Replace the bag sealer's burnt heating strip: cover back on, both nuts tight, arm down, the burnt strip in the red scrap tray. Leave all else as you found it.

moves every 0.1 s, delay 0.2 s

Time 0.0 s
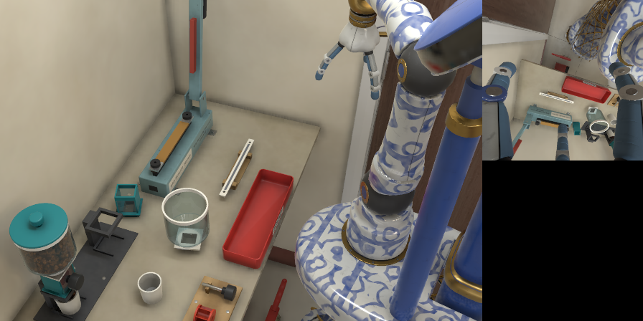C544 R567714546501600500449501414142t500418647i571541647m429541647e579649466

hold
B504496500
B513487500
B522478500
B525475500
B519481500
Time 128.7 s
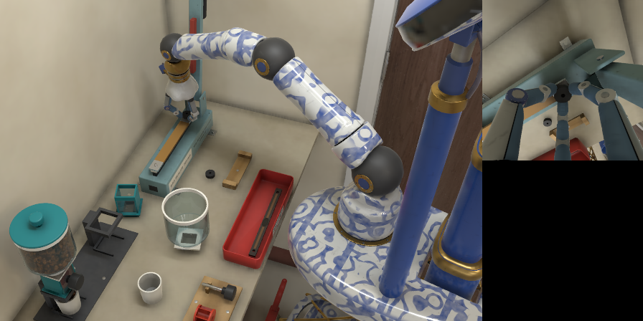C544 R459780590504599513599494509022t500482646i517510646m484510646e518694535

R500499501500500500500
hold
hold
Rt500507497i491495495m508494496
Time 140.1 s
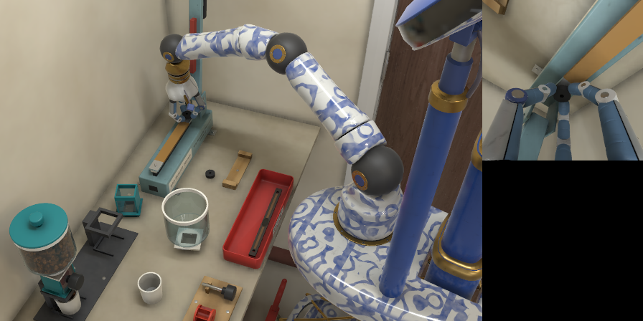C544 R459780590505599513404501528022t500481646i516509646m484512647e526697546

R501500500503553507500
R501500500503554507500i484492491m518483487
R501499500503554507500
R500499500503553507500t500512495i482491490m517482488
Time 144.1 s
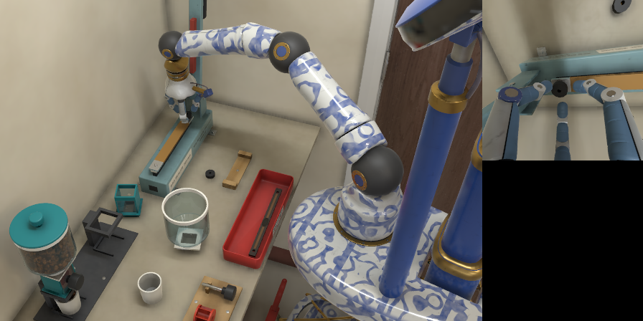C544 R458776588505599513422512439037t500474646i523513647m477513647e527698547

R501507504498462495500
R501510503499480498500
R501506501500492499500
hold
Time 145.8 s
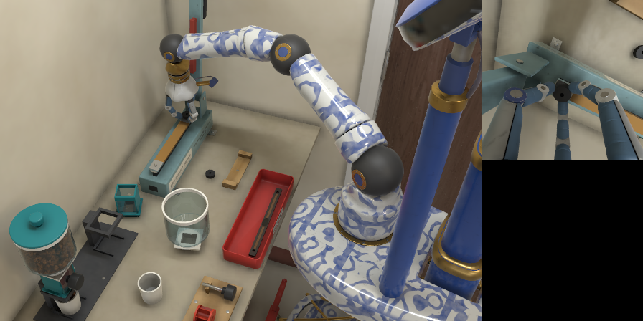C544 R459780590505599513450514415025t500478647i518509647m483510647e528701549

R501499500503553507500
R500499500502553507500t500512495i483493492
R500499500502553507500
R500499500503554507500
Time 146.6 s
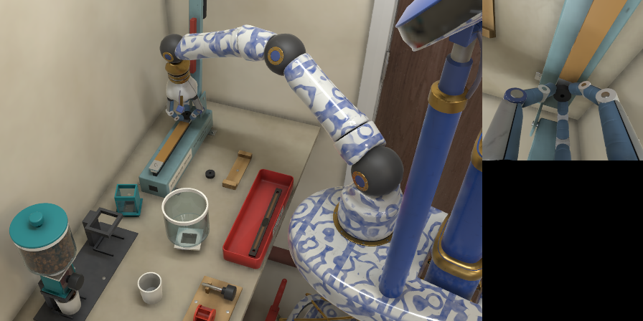C544 R459780590505599513417497555022t500481645i516509646m484510647e525697545

R500499500503553507500
R500499501503553507500e495496494
R500499501503553506500
R500499501503554506500
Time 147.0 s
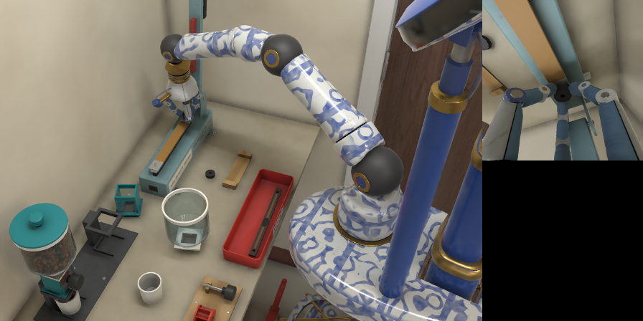C544 R459780590505599512482489598022t500481645i516510646m484509647e522696541

R500499500504554507500
R500500500504553507500e496496494
R500500500503553506500i483492490m519488488
R500500501503553506500
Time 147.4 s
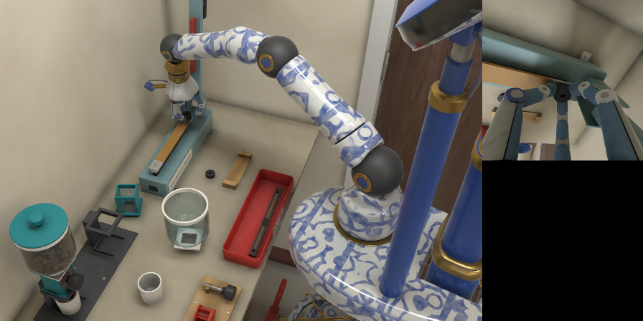C544 R459780590505599512559487579022t500481645i516510647m483509647e520695538

R500500501503549506500
R500499501502531504500t500510496i483491490m518488489
hold
hold
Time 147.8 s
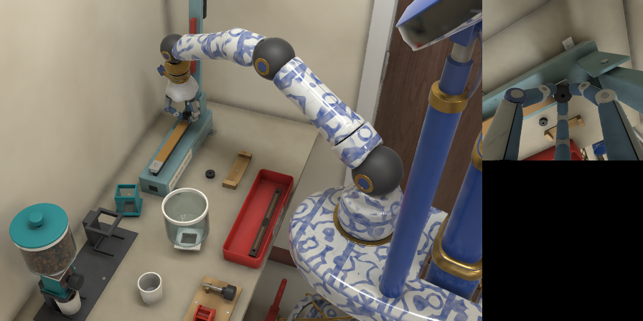C544 R459780590505599512599494514022t500482645i516510647m484509646e518694536

R500499501501500500500
hold
hold
Rt500508497i487493493m514491492
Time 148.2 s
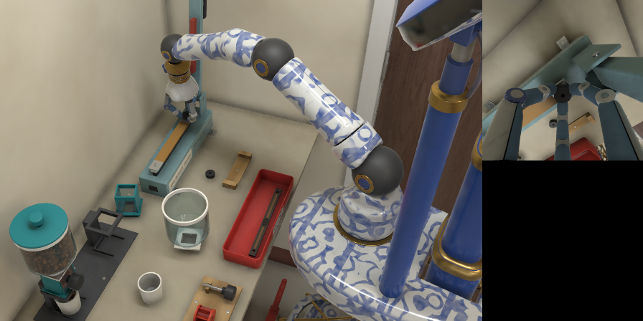C544 R459780590504599512600495504022t500481645i516510647m484509646e518694535

R500499500501498499500t500503499i495498498m505497498
R499495499500494499500t500499500i501500500m499500500
R499491498500487498500t500499500i501501500m499501500
R499491496499470496500t500498500i502500500m499501500
R499494495498453494500t500497500i502501500m499501500
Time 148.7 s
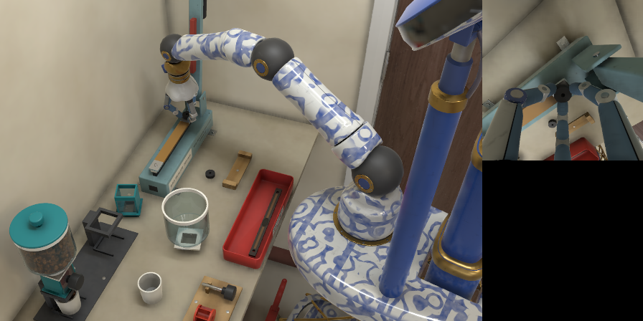C544 R459780590505599513600494507024t500481646i517511647m482510647e518694535

R499498498497445493500t500495501i505503500m495503500
R499499499497444493500i505502500e508503510
R500500500497444493500t500497501
R501500500497444493500
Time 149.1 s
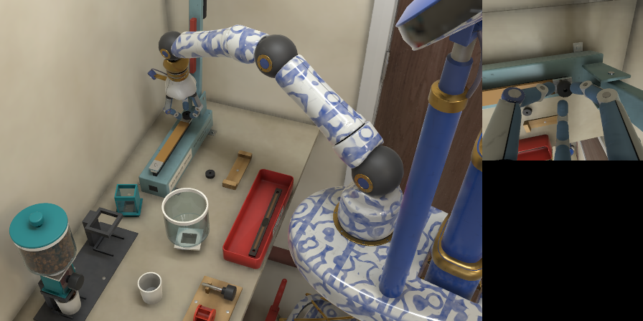C544 R458777589505599513576488564029t500478646i519512647m481511647e519692536

R500500500497444493500t500499500
R500500500498444493500t500499500
R500499500498444493500
R500499500497444493500e506505509
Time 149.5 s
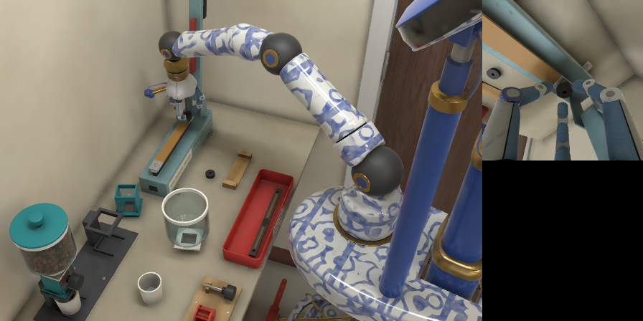C544 R458777589505599513501487599036t500475647i523513647m477513647e522694540

R500500500497444492500
R501500500497443492500
R500500499497443493500
R500500500497444493500
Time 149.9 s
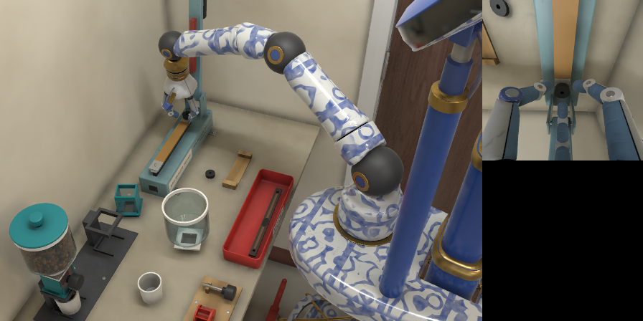C544 R458777589505599513425495566037t500474647i523513647m477513647e524695543

R500500500497444493500e506506509
R500500500497444493500
R501500500497444493500
R500500500498444493500
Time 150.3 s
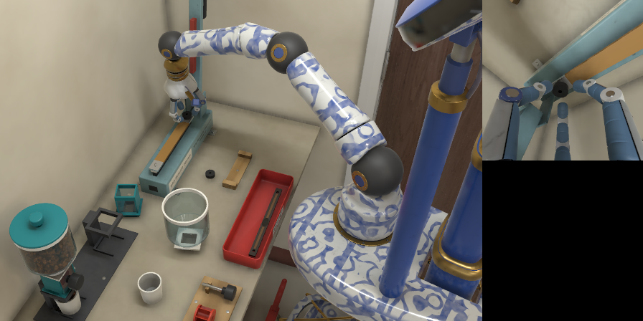C544 R458777589505599513401506487037t500474647i523513647m477513647e527697546

R500502501498444493500
R501503503497447493500
R502506504498462495500
R502509503499480498500
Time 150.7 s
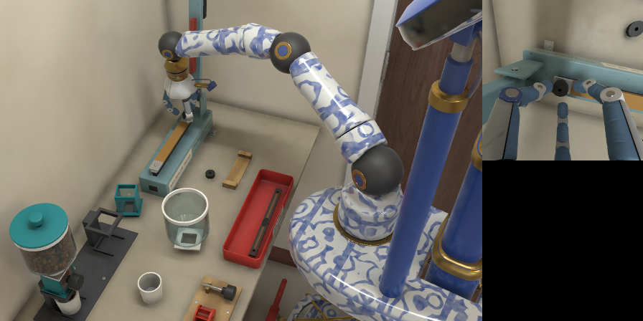C544 R458777589505599513445514417037t500474647i523513647m477513647e528699548

R501506502500492499500
Re501505503
hold
R500500500
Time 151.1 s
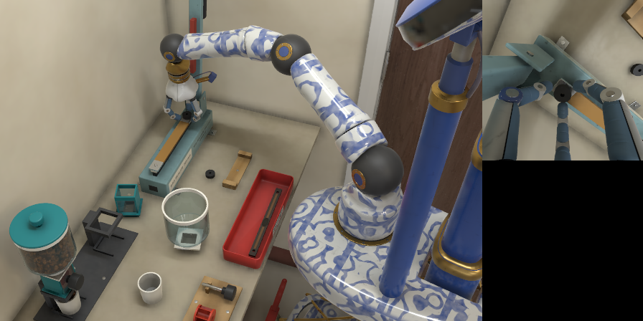C544 R459780590505599513481514403037t500474647i523513647m477513647e529702550

Rt500503500i496498500m503498500
R500500499t500505500i495497500m505497500
Ri495497499
Rt500505500i494497499m505497500
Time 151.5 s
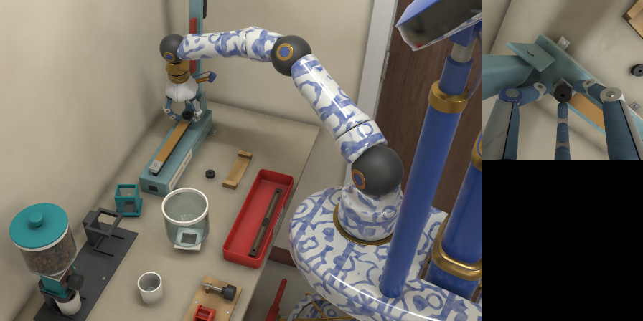C544 R459780590505599513481514403036t500474647i522513647m477513647e529703551

Rt500505500i495497500m505497500
Rt500501500i499499500m501499500
R500500499500504501500t500505497i493496496m507496496
R500500499501522503500t500511495i486492492m514492492
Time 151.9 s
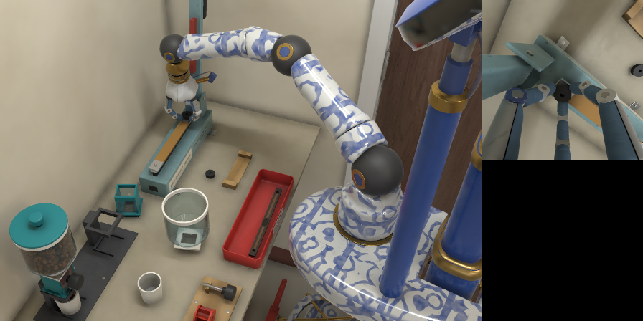C544 R459780590505599513481514403025t500479647i518510648m482510648e529702551

R500500500502542505500t500515492i482490489m518490489
R500499500503552506500t500514493
R500499500503553507500i483492491m516489491
R500499500503553507500t500513494
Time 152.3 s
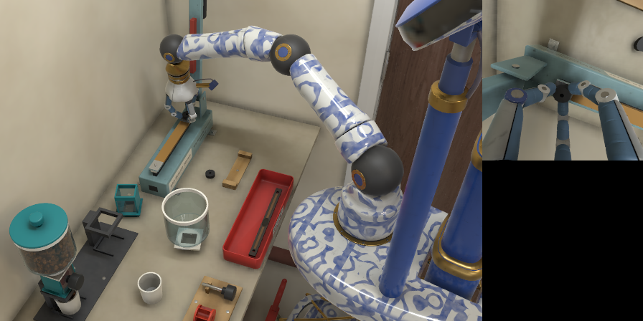C544 R459780590505599513442514420022t500480646i517508646m484510646e528701550

R500499500502553507500
R500499500503553507500e498496496
R500499500503554507500
R500499500503554507500
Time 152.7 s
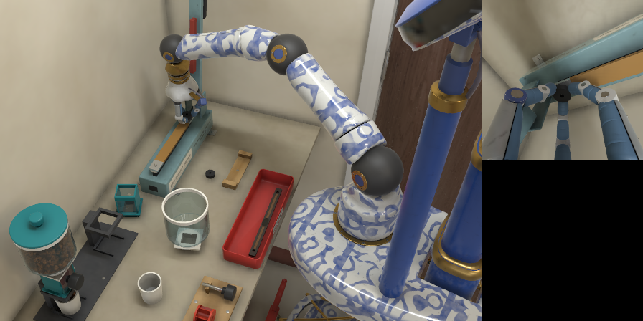C544 R459780590505599513401507487022t500481646i516508646m484510646e526699547

R500499500503553507500
R500499500503553507500i483493492m516488490
R500499500503553507500
R500499500503553507500t500512495m517487489e497496495
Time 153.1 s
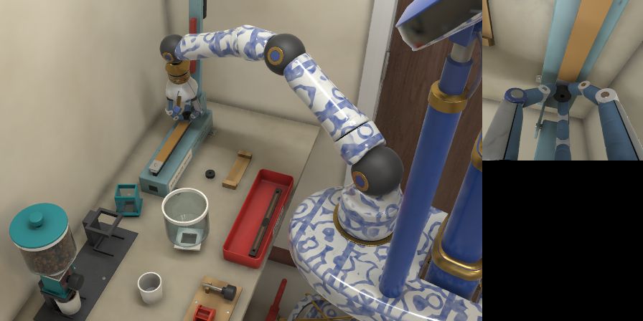C544 R459780590505599513422496563022t500481645i516509646m483511647e525697544

R500499500503553507500
R500499500503553507500
R500499500503553507500t500511496i482491490
R500499500503554507500
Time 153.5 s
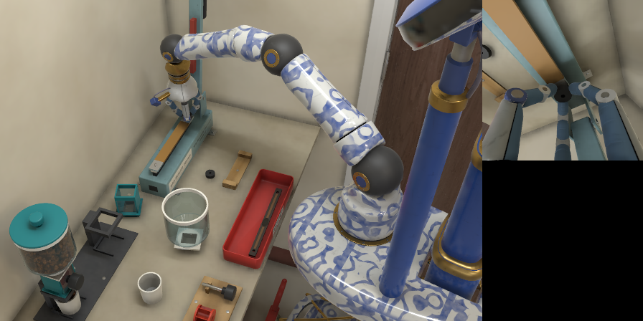C544 R459780590505599513492488599022t500482645i516510646m483510647e523696542

R500499501503554506500
R500499500503553506500e495499494
R500499500504553506500
R500499500504553507500
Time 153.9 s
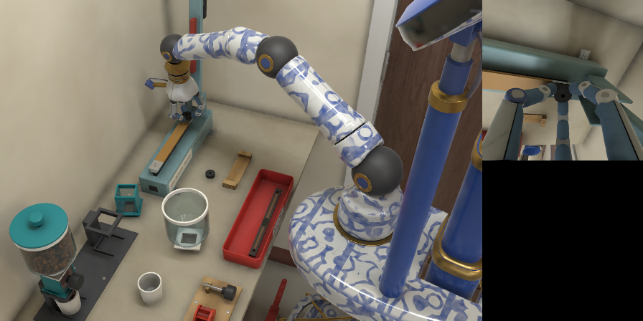C544 R459780590505599512567488573022t500482645i516510647m483511647e520695538

R500499500503549506500
R500499500502531504500
R500499500501511501500
Rt500508496i483493491m513489492
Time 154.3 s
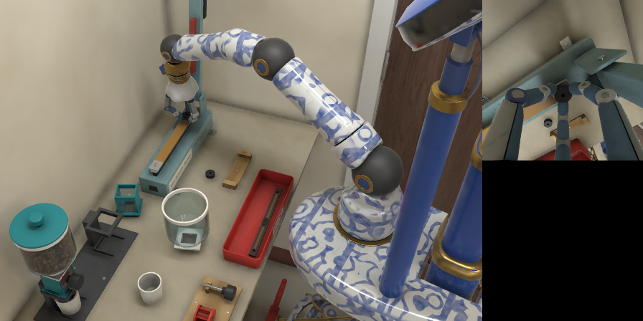C544 R459780590505599513599494509022t500482646i517510647m484510646e518694535

Rt500506498i486495493m511490494
Rt500506497
hold
Rt500507497m511491493
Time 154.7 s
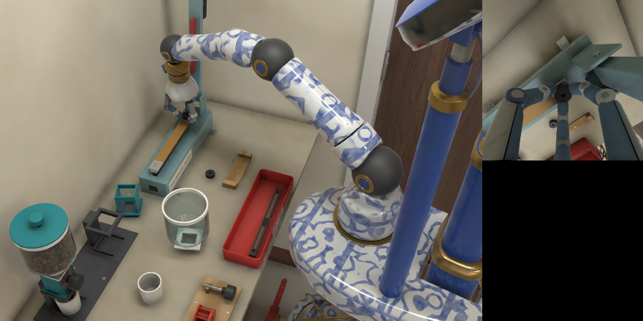C544 R459780590505599513600495504023t500481646i517510647m484510646e517694535

R499498500
hold
Ri485493492m513490493
Rt500509497i484492491m515489492
Rt500510496i482491489m516488490
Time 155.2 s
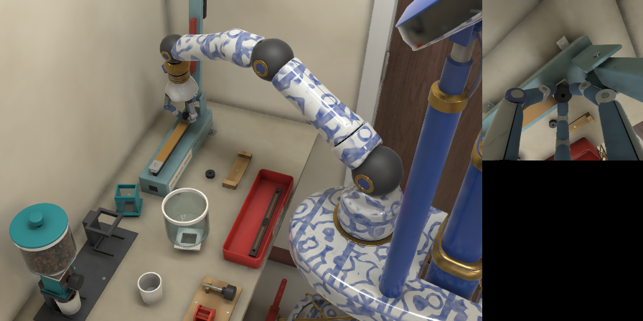C544 R459780590505599513600495505022t500482646i516511647m483510646e517694535

Rt500505498i491495495m508494496
Rt500499500i500500501m500500501
R500496499500497500500i501501500m499500500
R500492498500493499500t500498500i501501500m499500500
R499491496499480497500t500498500i501501499m498500499
R499494495498461495500t500497500i502501500m498502500
R499497497498448493500t500496501i505502500m496502500e508499507
